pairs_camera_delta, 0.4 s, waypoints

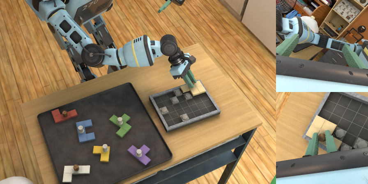R 233 -39 1422, 53 72 46, -48 69 -54, 18. L 48 -381 1376, -58 68 -44, -77 -64 3, 110. Base. Camera 1984, 0 -61 -79

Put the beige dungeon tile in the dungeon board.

R: position x=-1 y=+2 z=+2 grip=-18
